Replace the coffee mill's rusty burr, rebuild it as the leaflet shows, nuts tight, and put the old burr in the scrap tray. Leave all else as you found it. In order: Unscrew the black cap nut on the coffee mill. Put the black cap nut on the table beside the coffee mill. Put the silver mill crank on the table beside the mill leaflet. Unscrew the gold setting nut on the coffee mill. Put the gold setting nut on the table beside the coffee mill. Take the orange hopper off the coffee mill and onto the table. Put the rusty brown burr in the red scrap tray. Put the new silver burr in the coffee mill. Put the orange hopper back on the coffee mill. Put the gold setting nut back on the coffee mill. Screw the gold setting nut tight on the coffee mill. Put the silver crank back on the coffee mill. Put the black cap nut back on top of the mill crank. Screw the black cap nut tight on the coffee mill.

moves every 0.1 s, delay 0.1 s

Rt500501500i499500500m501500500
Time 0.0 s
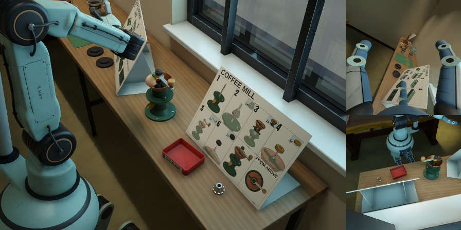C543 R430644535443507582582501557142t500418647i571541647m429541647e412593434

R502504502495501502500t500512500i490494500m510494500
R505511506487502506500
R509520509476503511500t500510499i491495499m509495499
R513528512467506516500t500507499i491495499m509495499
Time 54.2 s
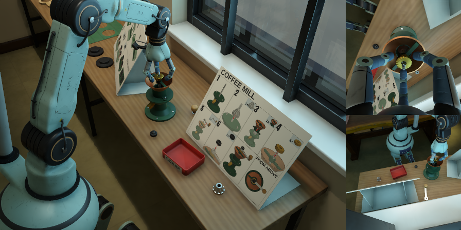C543 R485701527500600500583500556047t500468646i528516646m473516646e437604463

R500500500500555500500
R500500500500554500500
R500500500500554500500
R500500500500555500500
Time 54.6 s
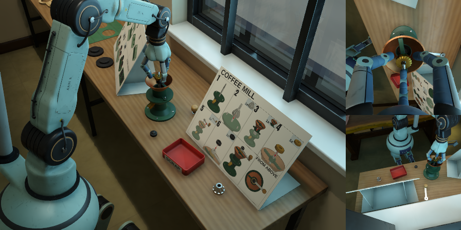C543 R485701527500600499598500478047t500468646i528516646m473516646e437604463

R500500500500554500500
R500500500500553500500
R500500500500548500500
R500500500500538499500
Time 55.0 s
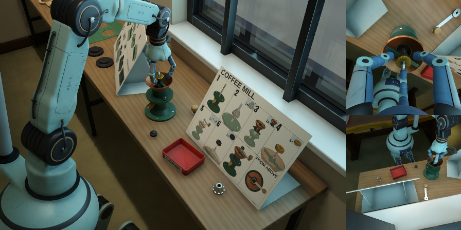C543 R485701527499600500551500414047t500468646i528516646m473516646e437604463

R500500500500525499500t500504500i497498500m504498500
R500500500500512500500
Rt500504500
R500500500500499500500t500504500i497498500m504498500
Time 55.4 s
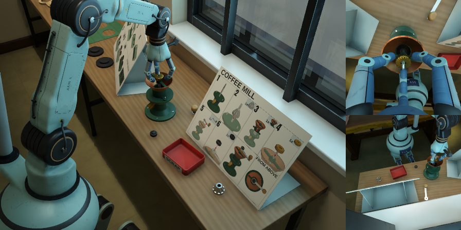C543 R485701527500600500521500402041t500472646i525515646m476514646e437604463

Ri497498500m503498500
Rt500504500i497498500m503498500
Rt500504500i497498500m504498500
Rt500499500i497498500m504498500
Ri497498500m499500500
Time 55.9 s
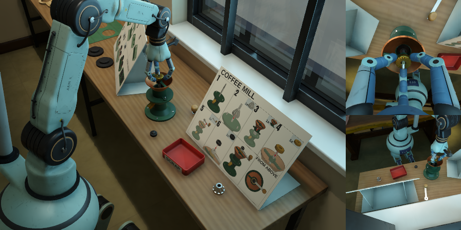C543 R485701527500600500523500403033t500476647i522512646m480512647e437604463

R500501500500486500500t500505498i495497498m505497497
R500501500500464500500t500512496i488493494m513492493
R500500500500451500500t500513496i487492493m515492493
R500499500500449500500i486491493m515492493
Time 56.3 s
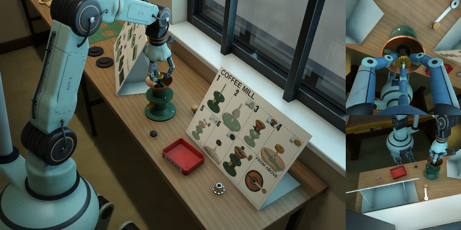C543 R485701527500600500554500416030t500477646i520512646m480511646e437604463

R500499500500447500500t500513495i485490492m517491492
R500500500500448500500t500515494i483489491m519490491
R500500500500447500500t500515493i482488490m519489490
R500499500500447501500
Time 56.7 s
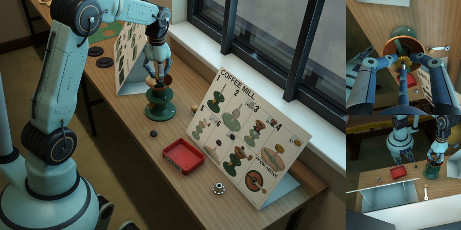C543 R485701527500600500598500480029t500477646i520512646m481511646e437604463

R500500500500447501500
R500500500500449500500
R499499500500447500500
R499499500500448500500
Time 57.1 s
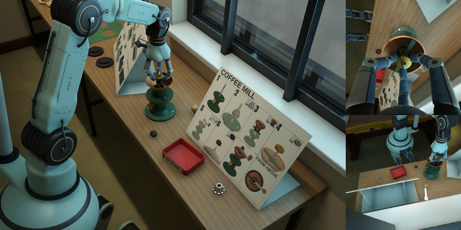C543 R485701527499600500577501564029t500478646i520512646m481511646e437604463

R500500500500448500500
R499500500500447500500
R499499500500447500500m520490490
R499499500500447500500
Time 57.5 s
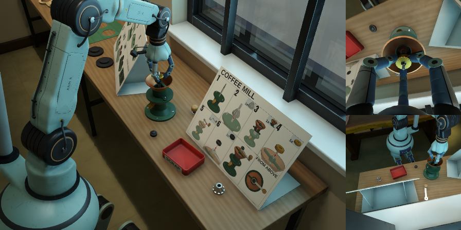C543 R485701527500600500518500598029t500478646i519512646m481511646e437604463

R499500500500448500500
R499500500500448500500
R499499500500447500500
R499500499500447500500
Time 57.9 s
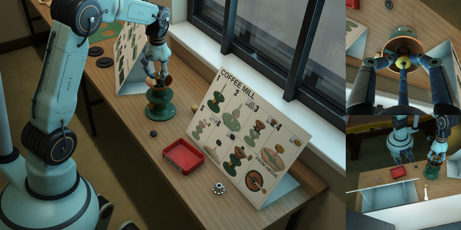C543 R485701527500600500443500582029t500478646i519512646m481511646e437604463

R500500499500447500500
R500499499500448500500
R499500499500447500500
R500500499499447500500
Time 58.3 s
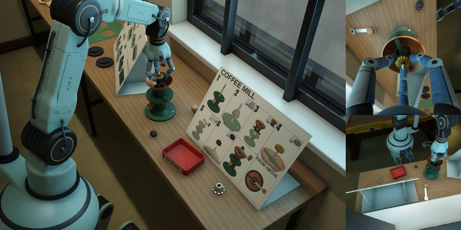C543 R485700527500600500401500516029t500477646i519512646m481511646e437604463

R500499499499447500500
R500500499500448500500i484489491m520491490
R500500499500461500500t500507497i492494496m510496496
Rt500499500i500500501m499500500
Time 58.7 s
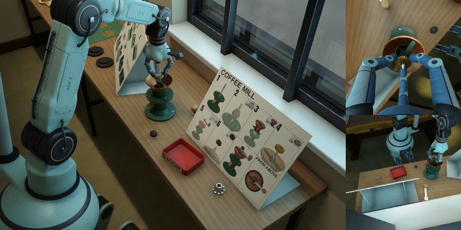C543 R485700527500600500418500443029t500477646i519512646m481511646e437604463

R500500499500511500500t500498500i502501500m498501500
R500500500500537500500t500496500i503502500m497502500
R500500500500550500500t500493500i506504500m493504500
R500500500500554500500t500493500i506503500m493504500
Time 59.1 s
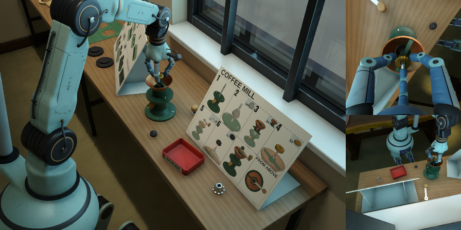C543 R485700527500600500405500469036t500473646i522513646m478513646e437604463

R500500500500554500500t500496500m495502500
R500500500500553500500i502501500m498501500
R500500500500554500500
R500500500500554500500
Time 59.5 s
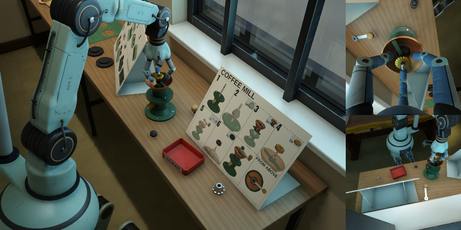C543 R485700527500600500418500557048t500468646i527516646m472516646e437604463

R500500500500553500500
R500500500500553500500
R500500500500553500500
R500500500500555500500
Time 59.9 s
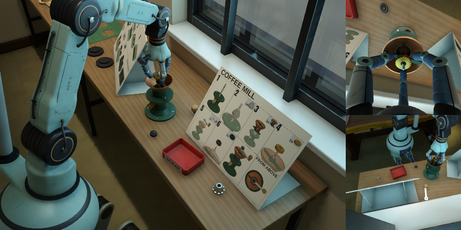C543 R485700527500600500475500597048t500468646i527516646m472516646e437604463

R500500500500554500500
R500500500500555500500
R500500500500554500500
R500500500500553500500
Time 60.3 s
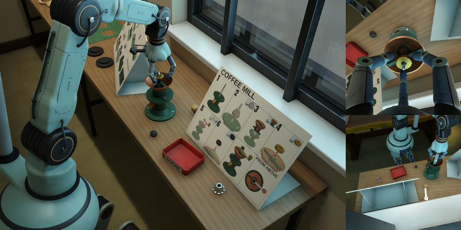C543 R485700527500600500553500585048t500468646i527516646m472516646e437604463

R500500500500554500500
R500500500500554500500
R500500500500555500500
R500500500500553500500
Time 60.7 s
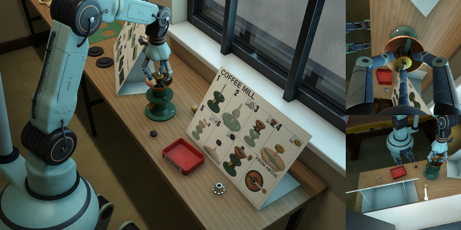C543 R485700527500600499598500518048t500468646i527516646m472516646e437604463

R500500500500553500500
R500500500500554500500
R500500500500554499500
R500500500500555499500
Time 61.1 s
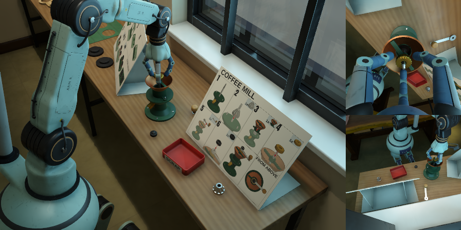C543 R485700527499600499581500441048t500468646i527516646m472516646e437604463

R500500500500548500500
R500500500500540500500
R500500500500525500500t500504500i497498500m504498500
R500500500500511500500
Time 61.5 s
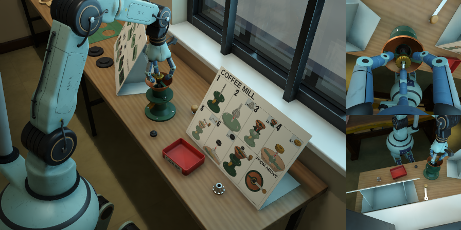C543 R485700527499600499527500404048t500468646i527516646m472516646e437604463

Rt500504500i497498500m504498500
R500500500500499500500t500504500i497498500m504498500
Rt500504500i497498500m504498500
Rt500504500i497498500m504498500
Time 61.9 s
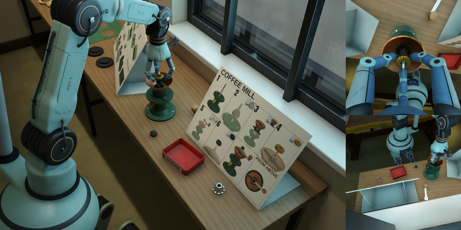C543 R485700527499600500523500403036t500474646i523513646m478513646e437604463

Rt500504500i497498500m504498500
Rt500499500i497498500m504498500
Rt500503499i496498499m504497499
R500500500500486500500t500510496i489493495m511493494
R500500500500464500500t500516493i482490490m518489490
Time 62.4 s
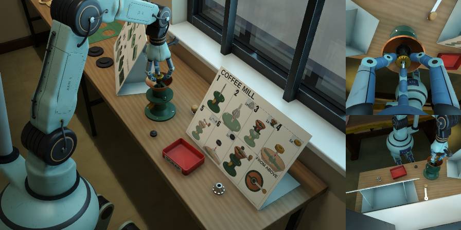C543 R485700527499600500523500403033t500475647i521512647m480512647e437604463

R500500500500451500500t500516493i481489490m519489489
R500500500500448500500m519490490
R500500500500447500500
R500499500500448500500
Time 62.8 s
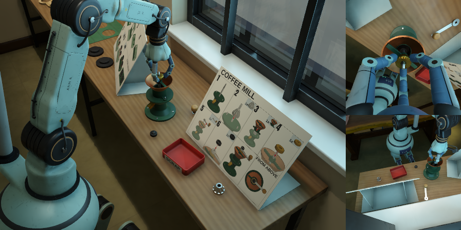C543 R485700527500600499577500436029t500477646i520512646m481511646e437604463

R500499500500448500500i482488491
R500500500500447501500
R500500500500447501500
R500499500500448500500
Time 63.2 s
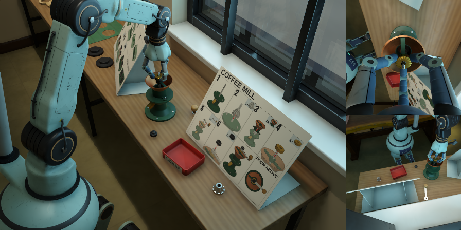C543 R485700527500600499599500510029t500477646i520512646m481511646e437604463

R499499500500449500500
R499500500500447500500
R499500500500447501500
R499499500500447501500
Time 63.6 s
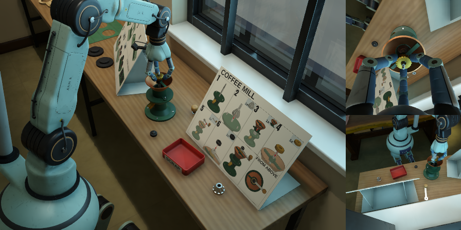C543 R485700527500600500563500578029t500477646i520512646m481511646e437604463

R499500500500447500500
R499500500500448500500
R499499499500448500500
R500500499500448500500
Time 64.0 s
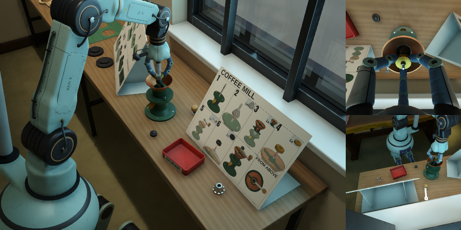C543 R485700527500600500488500599029t500477646i519512646m481511646e437604463

R499500499500448500500
R499500499500448500500i483487490
R500500499500447500500
R500500499500447500500
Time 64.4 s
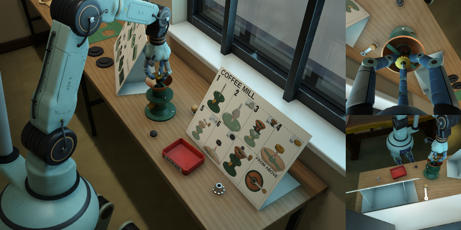C543 R485700527500600500421500561029t500477646i519512646m481511646e437604463

R500500499500447500500
R500500499500448500500
R500500499500447500500
R500500499500448500500t500514494i483489490m518490490
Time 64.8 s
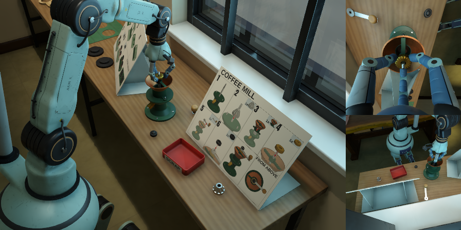C543 R485700527499600500401499486029t500477646i520511646m481511646e437604463

R500500499500462500500t500507497i492494496m509495496
Rt500499500i500500501m500500501
R500500500500512499500t500498500i502501500m498501500
R500500500500536499500t500496500i504502500m497502500
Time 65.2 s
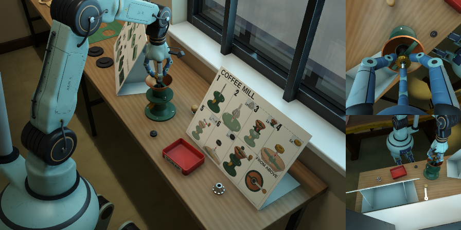C543 R484700527499600500422499438031t500476646i520512646m480511646e437604463

R500500500500549500500t500493500i507504499m493504499
R500500500500554500500i506504500m493504500
R501500500500555500500t500497500m495503500
R500500500500554500500m498501500
